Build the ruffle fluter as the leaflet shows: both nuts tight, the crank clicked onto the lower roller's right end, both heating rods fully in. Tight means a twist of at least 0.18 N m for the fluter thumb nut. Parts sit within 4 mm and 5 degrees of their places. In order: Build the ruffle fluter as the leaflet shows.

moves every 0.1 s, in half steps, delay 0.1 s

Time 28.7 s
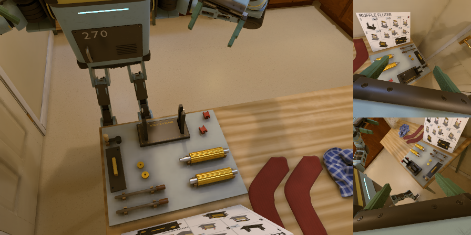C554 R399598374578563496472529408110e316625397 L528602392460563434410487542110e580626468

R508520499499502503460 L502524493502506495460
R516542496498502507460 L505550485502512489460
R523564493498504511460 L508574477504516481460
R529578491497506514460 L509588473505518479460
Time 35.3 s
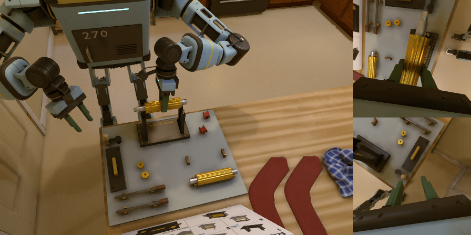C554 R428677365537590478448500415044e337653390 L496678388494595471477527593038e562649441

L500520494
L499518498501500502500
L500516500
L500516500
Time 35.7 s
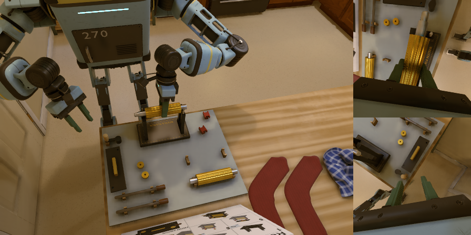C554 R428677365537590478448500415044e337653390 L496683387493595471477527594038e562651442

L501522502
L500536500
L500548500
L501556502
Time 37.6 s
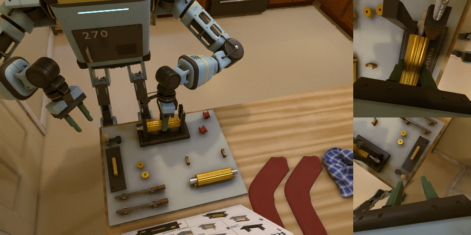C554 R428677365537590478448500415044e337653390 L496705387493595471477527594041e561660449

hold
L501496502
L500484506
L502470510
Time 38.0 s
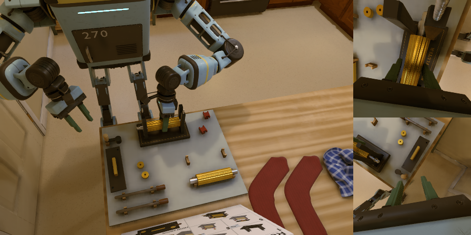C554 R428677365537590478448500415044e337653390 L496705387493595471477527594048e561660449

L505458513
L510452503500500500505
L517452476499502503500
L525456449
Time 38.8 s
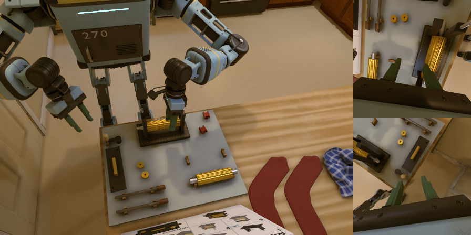C554 R428677365537590478448500415044e337653390 L503687375490595471477527594053e563651443

L546468420497502503500
L555478421498500505500
L563496426498500505500
L570516436497502503500
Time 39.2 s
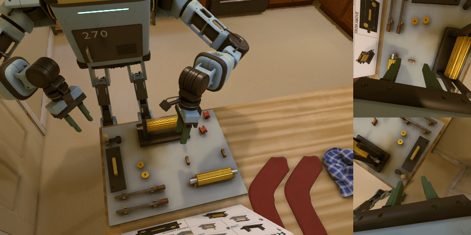C554 R428677365537590478448500415044e337653390 L514680357487595470477526594053e560646437

L574534448497502503500
L575548460498500505500
L573560474
L572566481499500503500
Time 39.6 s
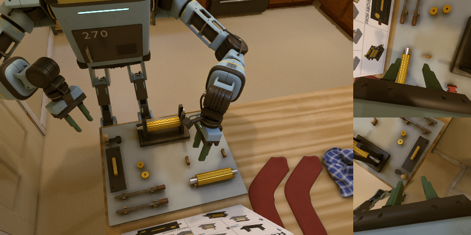C554 R428677365537590478448500415044e337653390 L529686345483594469477527594053e559646435

L564564484499502503500
L555556487
L541540490498500501500
L526526494
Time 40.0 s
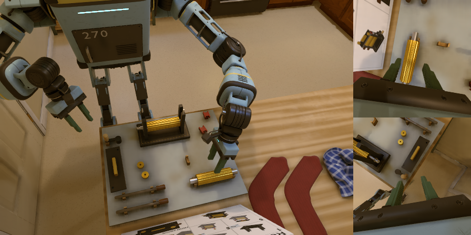C554 R428677365537590478448500415044e337653390 L543700341481593469478526594053e557649435

L514514497
L504504500
hold
hold
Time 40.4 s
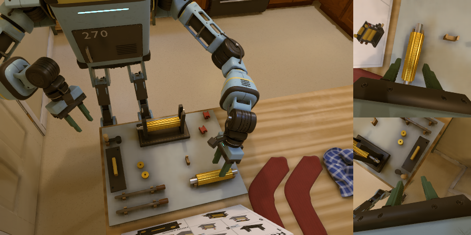C554 R428677365537590478448500415044e337653390 L547703340480593469478527594053e557650434

L496516495
L489530489
L487536488
L490534487498500501500
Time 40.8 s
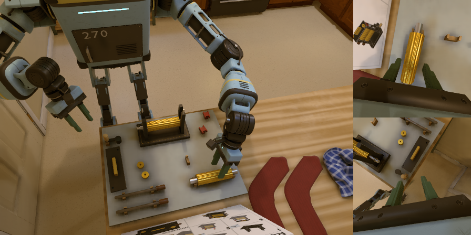C554 R428677365537590478448500415044e337653390 L546707339480593469478527594053e555651433

L493532488
L494526490
L495516493
hold
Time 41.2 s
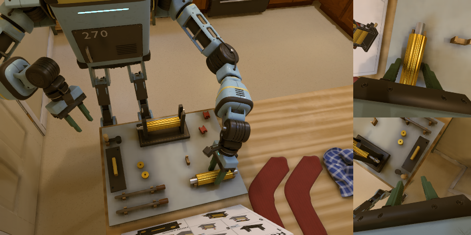C554 R428677365537590478448500415044e337653390 L544713336480593468478527594053e551653430

L500502500
L500502500500500500460
L500502500500500500460
L500500500500500500460
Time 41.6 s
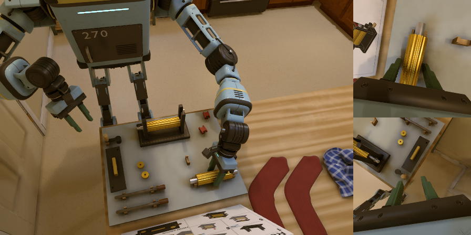C554 R428677365537590478448500415044e337653390 L544714336480593468478527594049e550654430

L499500503502500499462
hold
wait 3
L499484503
L497468503
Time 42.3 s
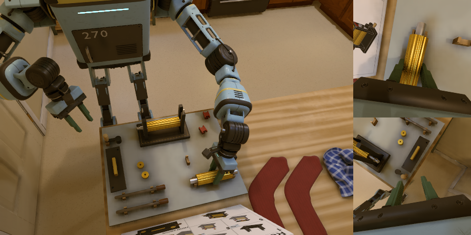C554 R428677365537590478448500415044e337653390 L544714336480593468477527593038e550654430

L488450513
L479444523
L462444541
L448444554
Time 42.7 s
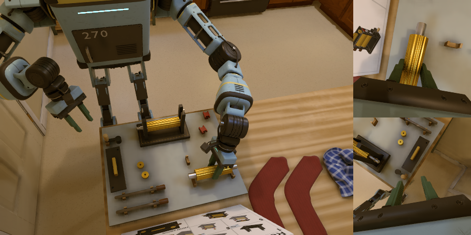C554 R428677365537590478448500415044e337653390 L541707339481593468478527594038e554652433

L439444563
L436446566
L434444568
L436444566
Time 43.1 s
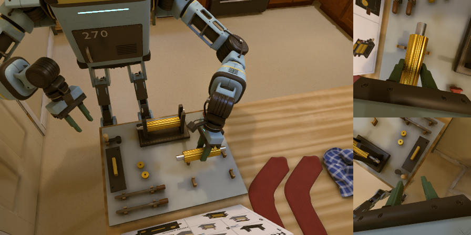C554 R429677365537590478448500415044e337653390 L529695352481593468477527594038e563650442

L434444567
L434442567
L436442566
L436444566
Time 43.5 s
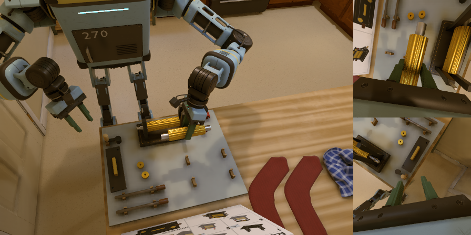C554 R429677365537590478448500415044e337653390 L515684367481593468477527594038e567648447

L436444566
L435448564
L443474557
L455504545
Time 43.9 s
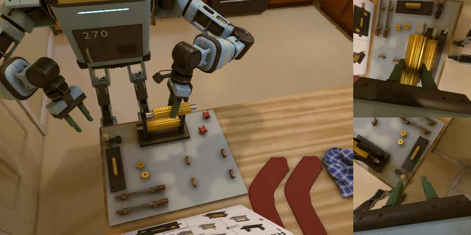C554 R428677365537590478448500415044e337653390 L501673381481593468477527594038e567646447

L473522525
L490526508
L498516501
hold
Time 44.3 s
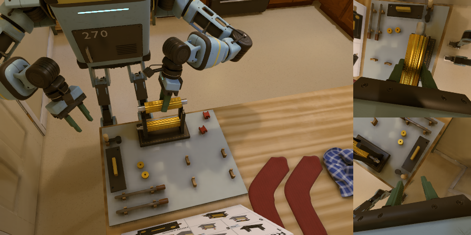C554 R428677365537590478448500415044e337653390 L495677387481593468477527594038e566649447

hold
L500508500
L501522497
L501526497
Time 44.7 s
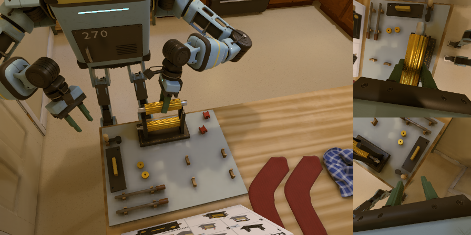C554 R428677365537590478448500415044e337653390 L495678387481593468478527594038e566649447

L502520499499498503500
L500518500
L500518500500500500500
L500526500
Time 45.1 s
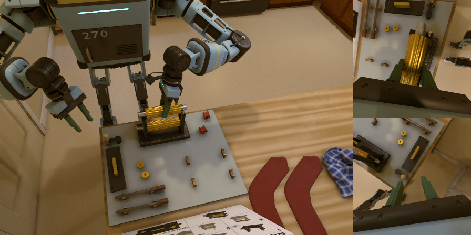C554 R428677365537590478448500415044e337653390 L495684387480593468476527593038e566652450

L500534500
L501538502
L501536502
L501524502
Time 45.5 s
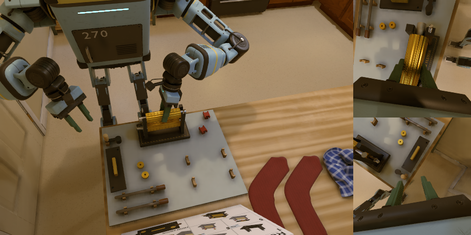C554 R428677365537590478448500415044e337653390 L495692387480593468477527594038e565655451

L501514502
L500504500
hold
hold
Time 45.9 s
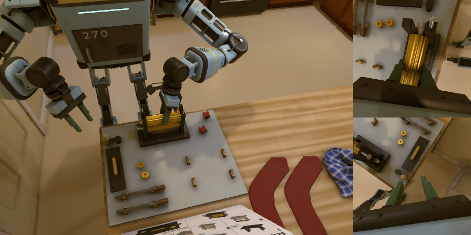C554 R428677365537590478448500415044e337653390 L495696387480593468477527593038e565656453

L500496500
hold
hold
hold
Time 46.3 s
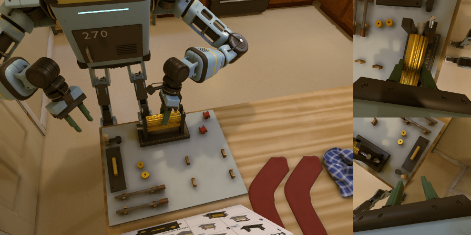C554 R428677365537590478448500415044e337653390 L495696387480593468477527594038e565656453

L500500500500500500510
hold
hold
hold
hold
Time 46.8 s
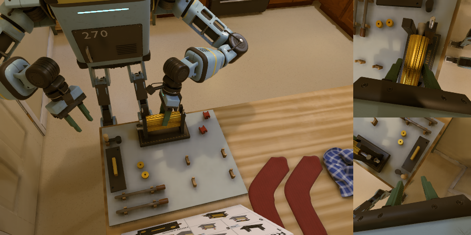C554 R428677365537590478448500415044e337653390 L495696387480593468477527594048e565656453

L502490506
L506476510500500500494
L511460513500494500500
L516450513501488502500
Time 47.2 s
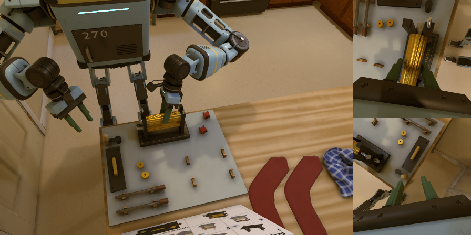C554 R428677365537590478448500415044e337653390 L496692388480593468476527593042e566655453

L523446508500478504500
L526446505501468508500
L528448506503464507500
L528448506503464507500
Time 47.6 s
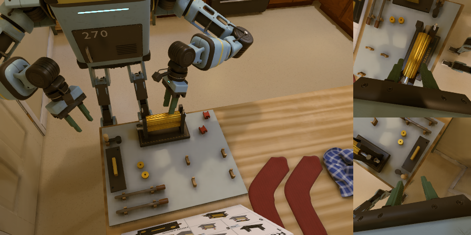C554 R428677365537590478448500415044e337653390 L501680390483592465458525587042e569651455

L529448504501464508500
L529450504500464506500
L534470504500464506500
L539490506501464508500
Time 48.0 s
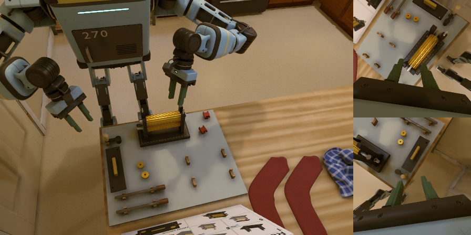C554 R428677365537590478448500415044e337653390 L508670391488592462434522572042e572646456

L544514509503464507500
L547534512503464507500
L548546518501464508500
L544546526500464506500
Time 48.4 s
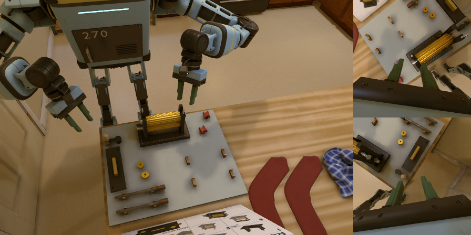C554 R428677365537590478448500415044e337653390 L518674393493592461416516552042e575645464

L540544532500464506500
L538546532500466506500
L538546532503464507500
L538546532503464507500
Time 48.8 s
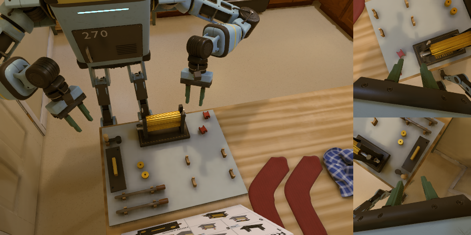C554 R428677365537590478448500415044e337653390 L526684400499592460404511527042e578642477

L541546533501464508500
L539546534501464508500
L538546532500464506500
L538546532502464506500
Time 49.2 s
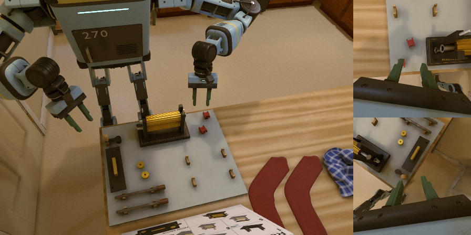C554 R428677365537590478448500415044e337653390 L535694407504592462400505500042e580637488

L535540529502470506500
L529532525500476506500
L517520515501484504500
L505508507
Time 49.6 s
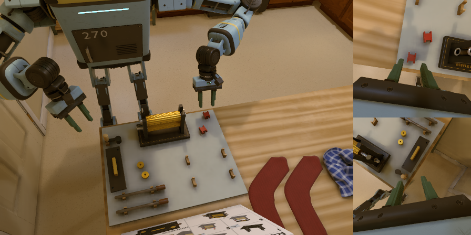C554 R428677365537590478448500415044e337653390 L542702413508593464402501479042e580632494

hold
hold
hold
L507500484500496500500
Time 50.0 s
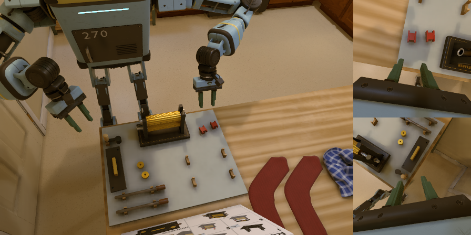C554 R428677365537590478448500415044e337653390 L542703413509593465403501478042e580632494

L514500471500492500500
L522500457500490500500
L525498449500488500500e496530467
L521498455500488500500
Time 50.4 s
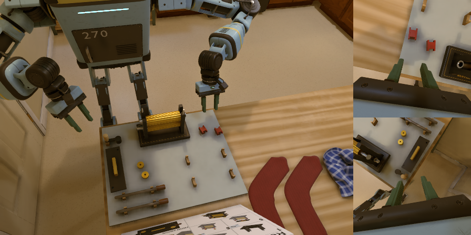C554 R428677365537590478448500415044e337653390 L546703406511593465404501472042e579637491

L516500468500492500500
L509500484498496501500
hold
L500500500
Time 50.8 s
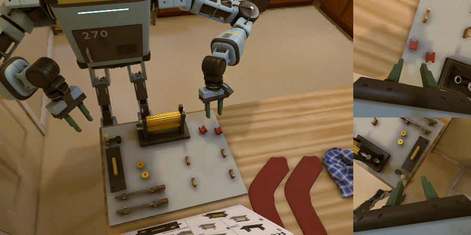C554 R428677365537590478448500415044e337653390 L549703400512593465406500467042e579641486

hold
L499500498
L505500492
L510500481500498500500
L515500473
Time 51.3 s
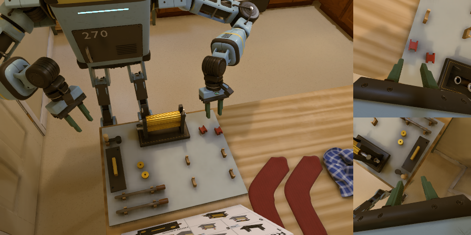C554 R428677365537590478448500415044e337653390 L549703399512593465406500467042e579641486

L518500469500498500500
L515500473
L509500479
L505500490
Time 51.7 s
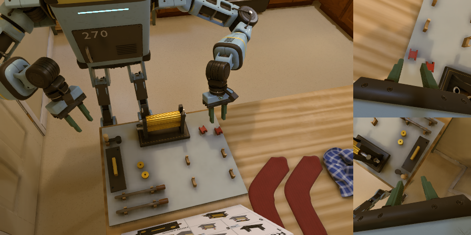C554 R428677365537590478448500415044e337653390 L552703393513593465406500465042e578644482

hold
hold
L502514495
L504530488499498498500
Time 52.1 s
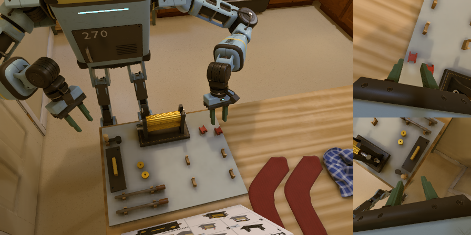C554 R428677365537590478448500415044e337653390 L553703392513593465406500465042e577645481

L505536485
L503534486
L505532490
L503528490
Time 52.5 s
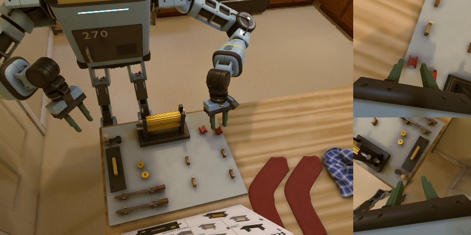C554 R428677365537590478448500415044e337653390 L554710389514593465407501464042e576649479

L503518492
L501508497
hold
hold
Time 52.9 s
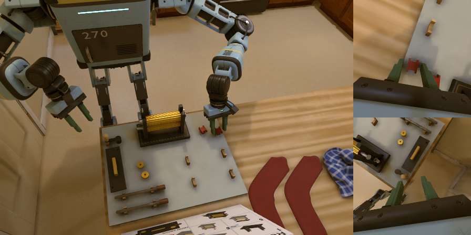C554 R428677365537590478448500415044e337653390 L554714388514593465407501464042e575652478

L500500500500500500460
L500500500500500500460
L500500500500500500460
hold
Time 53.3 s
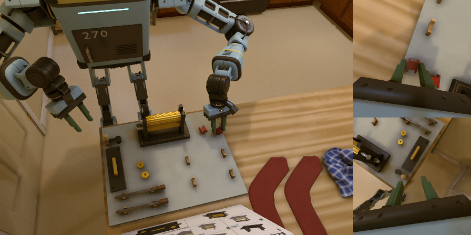C554 R428677365537590478448500415044e337653390 L554714388514593465407501464025e575652478

hold
hold
L500486500
L499468498
L496456500
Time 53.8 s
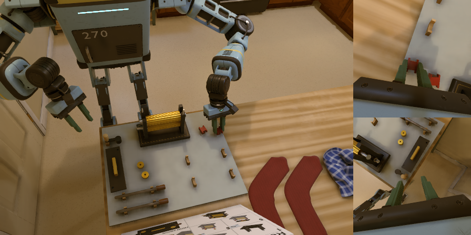C554 R428677365537590478448500415044e337653390 L554713388514593465407501465023e575651478

L487448501500502500500
L475434501500504500500
L465422503500504500500
L457414504503504501500
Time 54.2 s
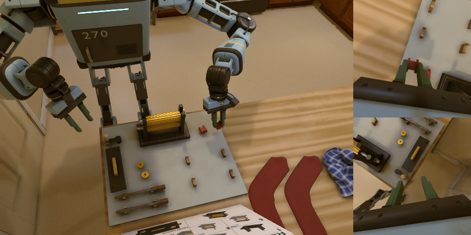C554 R428677365537590478448500415044e337653390 L551701388513593465406501466023e576648477

L453410506503506501500
L448410505500508500500e500484466
L441416504500506500500e496488457
L427434505501506502500
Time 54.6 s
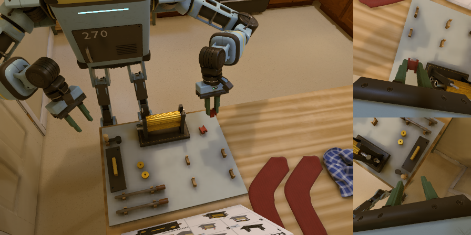C554 R428677365537590478448500415044e337653390 L541682389512593465405501470023e576645472

L415454507500508500500
L411482509500506500500
L419502506500504500500e475516441
L438510505500504500500e483502457
